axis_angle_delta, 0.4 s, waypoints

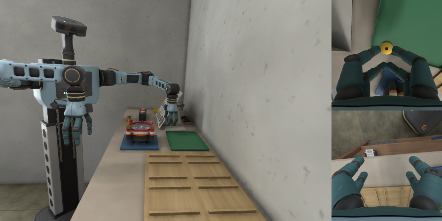R 501 -163 162, 2 0 -100, -66 75 -1, 87, tips 19 -52 131, 19 52 131, -19 52 131, -19 -52 131. L 459 434 82, 1 0 -100, 90 -43 0, 19, tips 18 17 131, 19 -19 131, -19 -6 127, -19 7 127. Base. Camera 1146 -446 422, -62 75 -23, 76 65 5

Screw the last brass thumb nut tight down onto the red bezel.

right position: 0.0 0.0 0.0; rotation: 1.00 -0.08 0.00 0.1; gripper: 8.8; thumb: 0.0 0.0 0.0; index: 0.0 0.0 0.0; middle: 0.0 0.0 0.0; ring: 0.0 0.0 0.0
left position: -0.7 -4.4 4.1; rotation: 0.00 0.00 1.00 47.9; gripper: 0.4; thumb: 0.0 -1.3 -0.5; index: 0.0 2.1 -0.8; middle: 0.0 0.8 -0.4; ring: 0.0 -0.9 -0.4
base: 0.0 0.0 0.0
